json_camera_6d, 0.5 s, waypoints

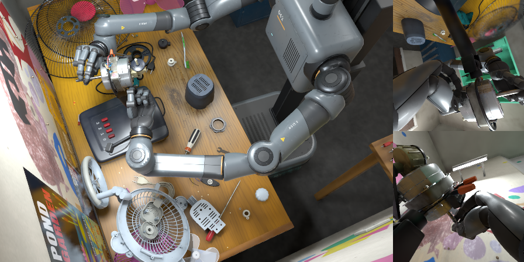R -317 -152 1116, -16 90 -41, 1 -42 -91, 1, tips 17 36 123, 24 53 124, 6 53 124, -14 43 56. L -188 -134 1142, -21 -94 -26, -24 31 -92, 0, tips 17 -39 107, 24 -50 109, 6 -44 66, -13 -42 58. Base. Camera 1384, 4 -38 -93
{"right": {"position": [-0.317, -0.152, 1.116], "rotation": [0.987, 0.151, -0.062, 0.006, -0.415, -0.910], "gripper": 0.001, "thumb": [0.017, 0.036, 0.123], "index": [0.024, 0.053, 0.124], "middle": [0.006, 0.053, 0.124], "ring": [-0.014, 0.043, 0.056]}, "left": {"position": [-0.188, -0.134, 1.142], "rotation": [-0.946, 0.132, 0.296, -0.245, 0.308, -0.919], "gripper": 0.000, "thumb": [0.017, -0.039, 0.107], "index": [0.024, -0.050, 0.109], "middle": [0.006, -0.044, 0.066], "ring": [-0.013, -0.042, 0.058]}, "base": [0.000, 0.000, 0.000]}

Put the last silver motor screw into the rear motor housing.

{"right": {"position": [-0.317, -0.154, 1.116], "rotation": [0.987, 0.148, -0.064, 0.003, -0.415, -0.910], "gripper": 0.000, "thumb": [0.020, 0.067, 0.108], "index": [0.023, 0.043, 0.119], "middle": [0.006, 0.038, 0.116], "ring": [-0.013, 0.043, 0.056]}, "left": {"position": [-0.188, -0.135, 1.141], "rotation": [-0.944, 0.127, 0.305, -0.255, 0.308, -0.917], "gripper": 0.000, "thumb": [0.019, -0.041, 0.106], "index": [0.024, -0.045, 0.106], "middle": [0.006, -0.044, 0.065], "ring": [-0.013, -0.042, 0.058]}, "base": [0.000, 0.000, -0.001]}
